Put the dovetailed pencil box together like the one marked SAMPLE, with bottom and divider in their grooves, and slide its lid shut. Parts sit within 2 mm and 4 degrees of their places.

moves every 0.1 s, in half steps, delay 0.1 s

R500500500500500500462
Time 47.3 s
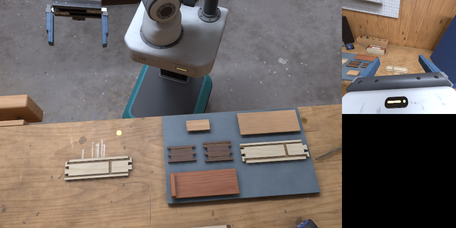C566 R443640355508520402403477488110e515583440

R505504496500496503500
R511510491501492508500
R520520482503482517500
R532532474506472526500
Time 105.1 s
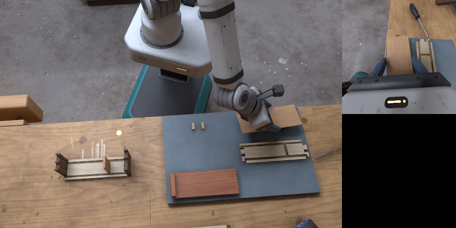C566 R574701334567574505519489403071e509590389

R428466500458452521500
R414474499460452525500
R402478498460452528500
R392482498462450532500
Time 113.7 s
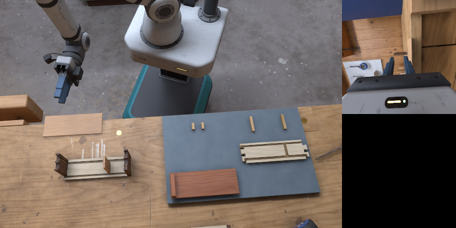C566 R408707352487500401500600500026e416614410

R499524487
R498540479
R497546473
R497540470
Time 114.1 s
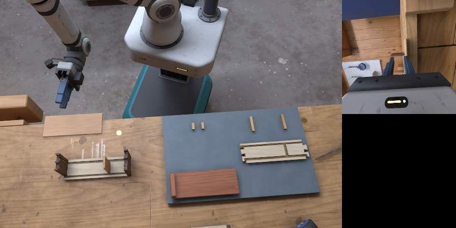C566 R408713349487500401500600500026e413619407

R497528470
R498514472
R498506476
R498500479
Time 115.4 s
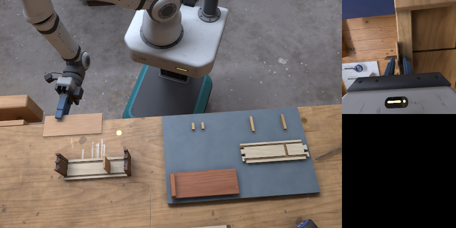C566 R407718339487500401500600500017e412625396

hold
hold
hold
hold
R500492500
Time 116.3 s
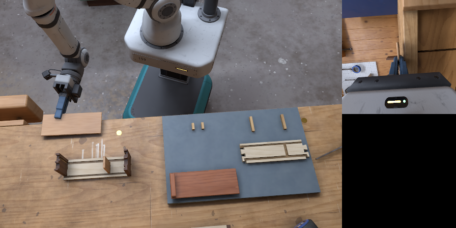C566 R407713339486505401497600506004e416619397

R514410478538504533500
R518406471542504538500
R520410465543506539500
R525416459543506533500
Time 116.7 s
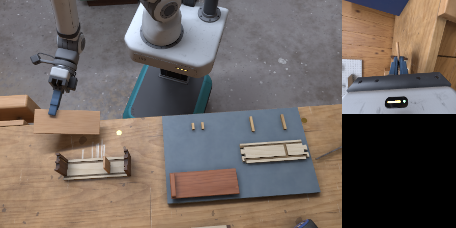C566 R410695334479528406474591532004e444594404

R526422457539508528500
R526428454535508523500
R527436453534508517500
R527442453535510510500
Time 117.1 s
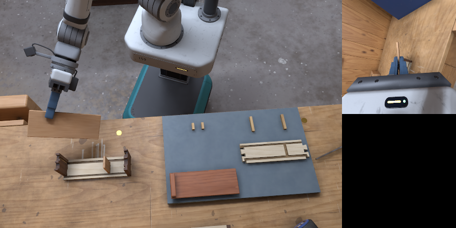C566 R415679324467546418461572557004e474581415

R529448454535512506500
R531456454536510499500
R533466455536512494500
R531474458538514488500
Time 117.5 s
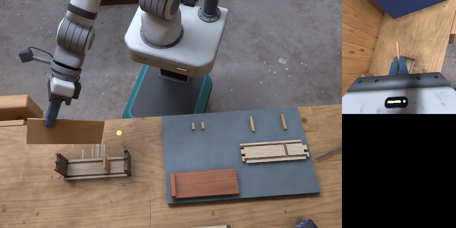C566 R421668315461564434464555575004e483580421

R529484460541514485500
R531498464544514480500
R531512468546514477500
R528530476549514474500
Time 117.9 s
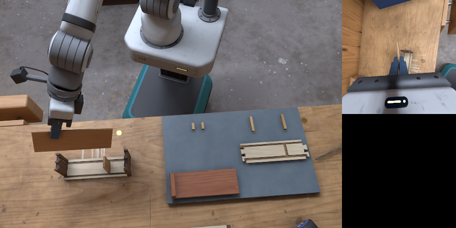C566 R428666307464584461478533592004e482581412

R523544485548514471500
R516552492542512476500
R512550497531508481500
R507540500518504489500
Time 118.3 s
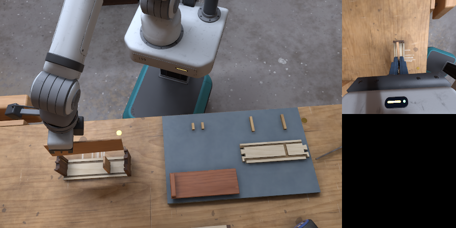C566 R432674304478597492490506599004e476587393

R502526501509502494500
R500512503
hold
hold
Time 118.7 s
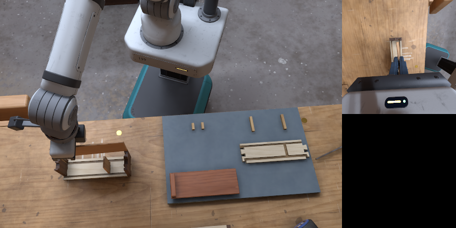C566 R433679304482598499491500600004e473591387

hold
hold
R500500500
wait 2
R497500500500502500500
R497502500
R494504501501502498500
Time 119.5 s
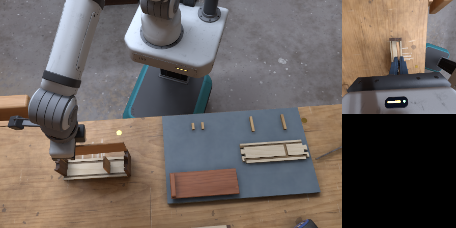C566 R433679304482598499492500600004e473590387

R494506501501502498500
R493508503500504500500
R493506503502504501500
R494504501
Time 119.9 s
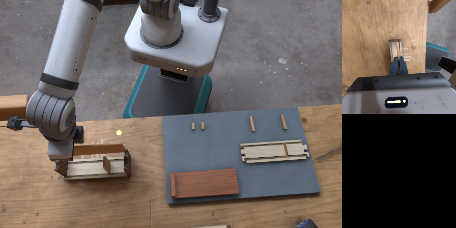C566 R431681304482598500494499600004e473591386

R496504499
hold
hold
hold
hold
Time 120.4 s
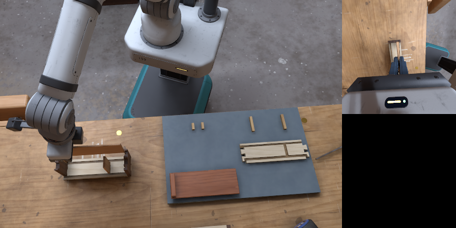C566 R431682304482598500495499600004e472592385

R499500502498502499500
hold
R499504502
R502508501
R502510501
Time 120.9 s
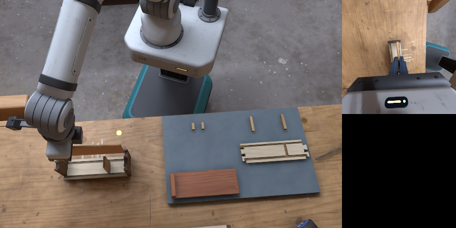C566 R430682304483598500496499600004e472591386

R500510500
R500512500
R500512500
R502512501
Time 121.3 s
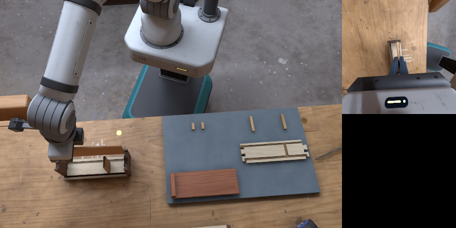C566 R431684304483598500496499600004e472592385

R500512500
R500510500
R500508500
hold
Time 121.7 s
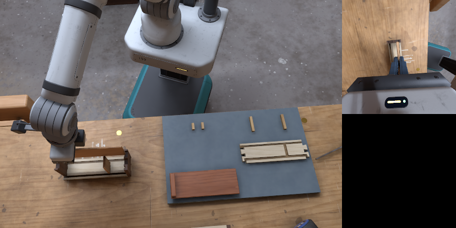C566 R431687304483599500496499600004e472592384

hold
hold
R499506502
R499512502
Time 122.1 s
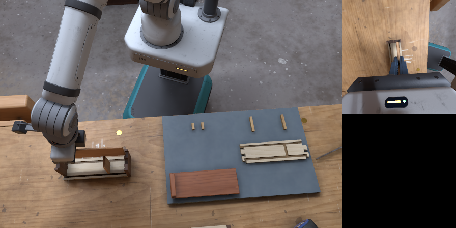C566 R431687304483598500496499600004e472592384

R500522500
R500528500
R502532501
R500530500
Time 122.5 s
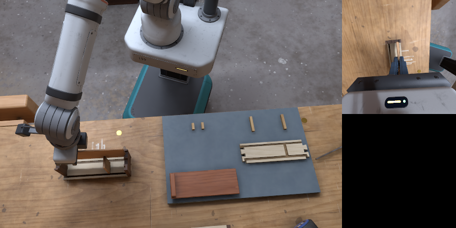C566 R431692304483598500496499600004e471593382

R500530500
R500530500
R500526503
R502518501
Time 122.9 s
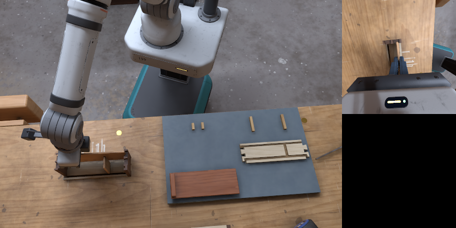C566 R431699304483598500496499600004e470595380

R500508500
R500502500
hold
hold
hold
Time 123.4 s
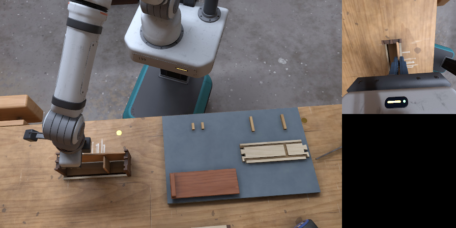C566 R431701304483598500496499600004e470596379

R500502500
R500506500
R500510500
R500512500
R502512501
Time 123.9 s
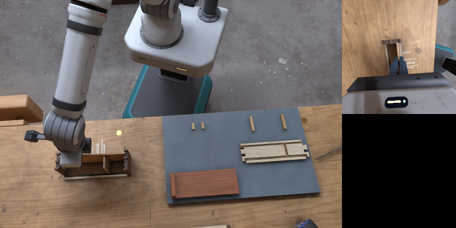C566 R431702304483598500496499600004e470596379

R502510501
R500500500
hold
hold
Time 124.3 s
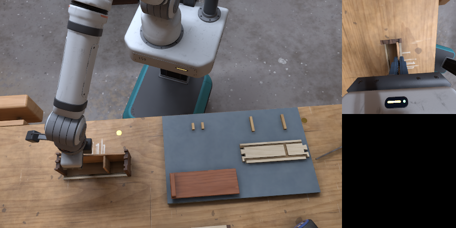C566 R431703304482598500496499600004e469596378

hold
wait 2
R499500502500500500514
hold
hold
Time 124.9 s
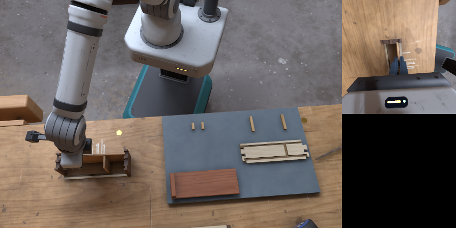C566 R431703304482598500496499600004e469596378

hold
hold
hold
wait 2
R502490501
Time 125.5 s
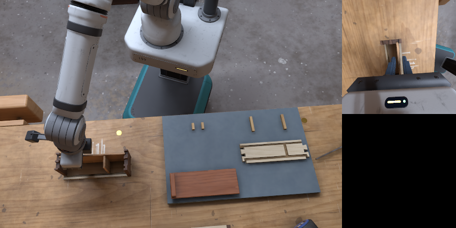C566 R431703304482598500496499600018e469596378

R503480500498500499500
R508464499496502495500
R520452500494504491540
R544446500490508483540
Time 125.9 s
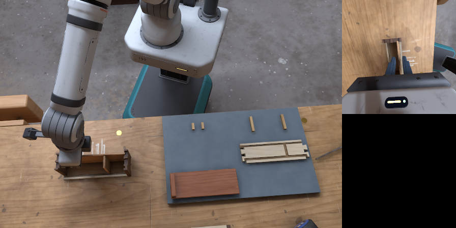C566 R432698304485599498497501600018e470595380

R573448501486508475540
R603464501487508466540
R625482502488506462540
R639498502493504463533
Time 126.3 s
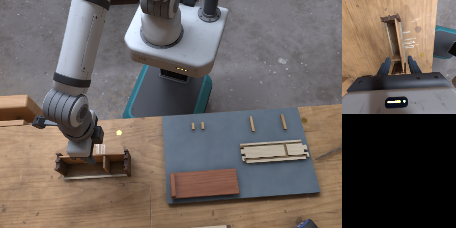C566 R448689304503599490503510599052e474590388

R642508505496502465500
R641514506500500466500
R641518506502498467500
R640518508504496468500
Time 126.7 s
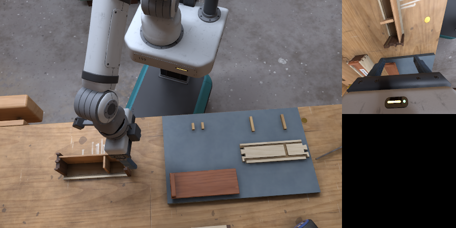C566 R477690305527596487507511599081e479588391

R640520508504494471500
R639522510506494472500
R640522508504494474500
R639522510506494475500
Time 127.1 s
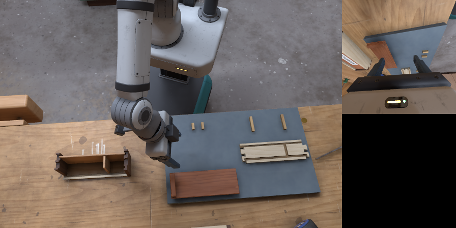C566 R505694306545589491505507600081e485589388

R637522508506492478500
R637522508506492478500
R637522508505492479500
R636520510504492481500
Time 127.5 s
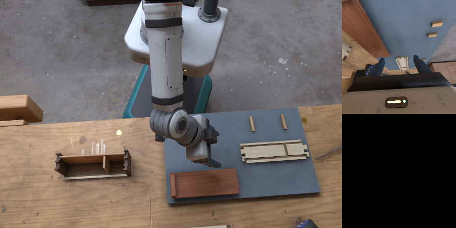C566 R530698308557582497502503600081e492592382

R635520509506492482500
R623516508505492484500
R604512506502494487500
R575508505500496490500
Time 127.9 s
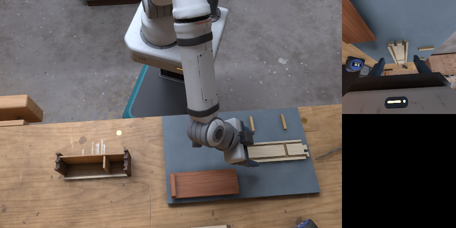C566 R560702309568574503495500600081e502597376

R549506504500496493500
R524504500
hold
hold
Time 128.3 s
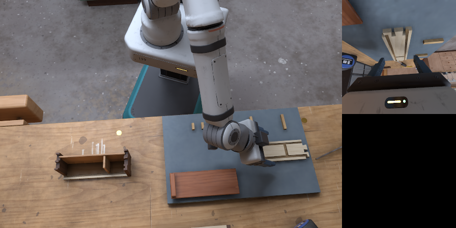C566 R569703310570571505493500600081e507599373

R499500502
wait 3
R506508502
R513516502
R519524504
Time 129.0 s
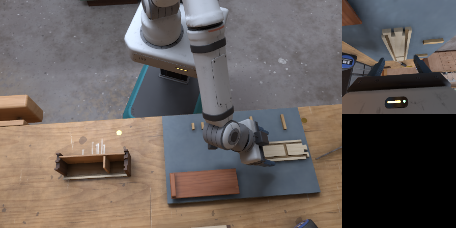C566 R569703310571571505493500600081e507599373

R520526502
R516524502
R510518500
R504512501
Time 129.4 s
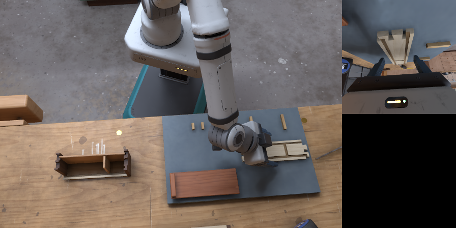C566 R572708310570571505493500600081e510602370

R503508502
hold
hold
R500500500500500500460
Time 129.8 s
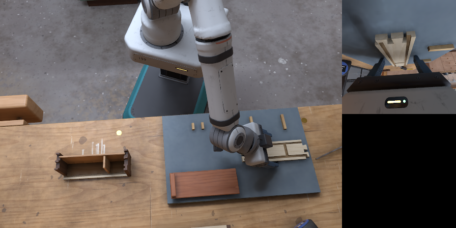C566 R573710310571571505493500600081e511603369

R500500500500500500460
R500500500500500500460
R500498500500500500460
R500498500500500500460
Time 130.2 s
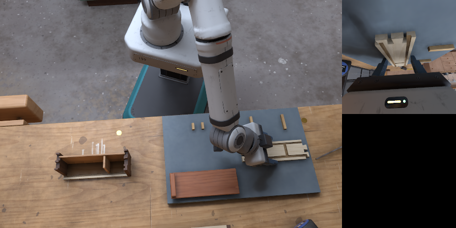C566 R573710310571571505493500600060e511603369

R500500500500500500490
R500500500500500500490
R500500500500500500490
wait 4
R500490500
R499480502500498503500
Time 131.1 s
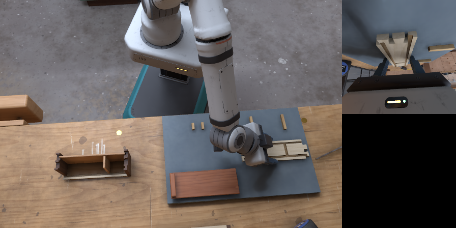C566 R573710310571571505493500600059e511603369

R495462504503492507500
R491448506505488511500
R480436508506482522500
R470432510507480535500
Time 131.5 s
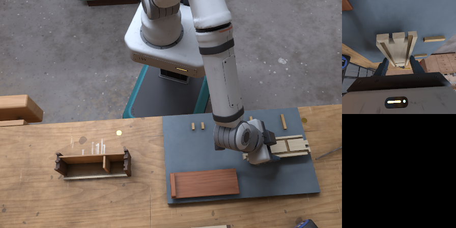C566 R572702311566575511487497599059e510600372

R457434511505480548500
R450440511502484558500
R446446510499490566500
R447452508494494570500
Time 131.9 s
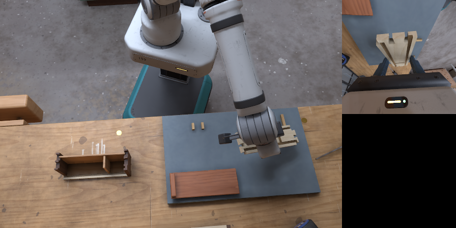C566 R563689314534592520478487597059e510596379

R445460507490500572500
R446466506485504571500
R450472504481506570500
R454478501479506569500
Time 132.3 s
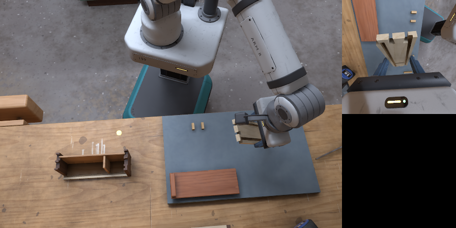C566 R552681315486598512486486598059e515594384

R460490501476506567500
R464500501476506564500
R473510503477504555500
R483516500483500544500
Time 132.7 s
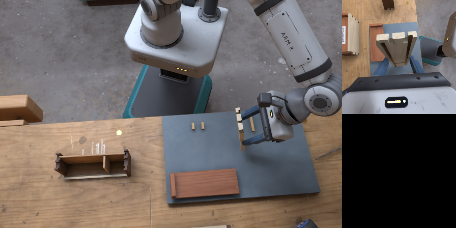C566 R543680315444583499495498600059e523597385

R490518500489498529500
R493516500494500515500
R497508500
hold
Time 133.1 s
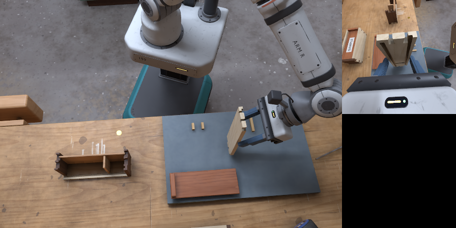C566 R542683315430571493494504600059e529600383

hold
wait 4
R500502500
R500508500500500503500
R499510502
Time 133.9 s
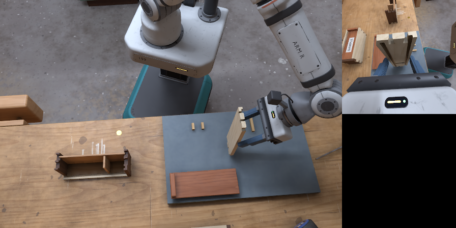C566 R541683315430571493494504600059e529601383

R499512502
R499510502
R500512500
R500512500
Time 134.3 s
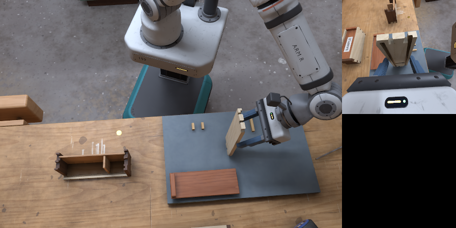C566 R541686315429570493494504600059e530601382

R500512500
R500500500
hold
hold
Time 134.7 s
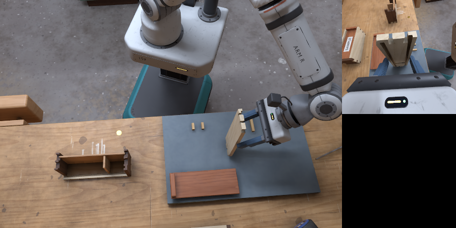C566 R542686315428570493494504600059e531602382

hold
hold
hold
R500500500500500500534
hold
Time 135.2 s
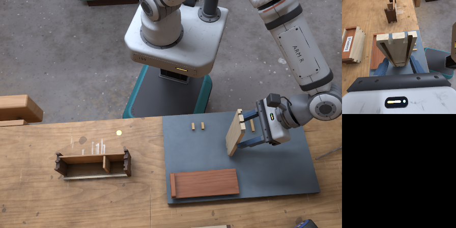C566 R541686315429570493494504600059e530602382

hold
hold
hold
hold
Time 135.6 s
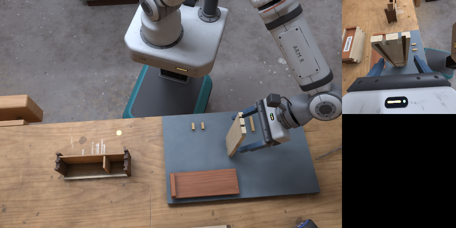C566 R541686315429570493494504600087e531602382

hold
hold
hold
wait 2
R500490500502500497500
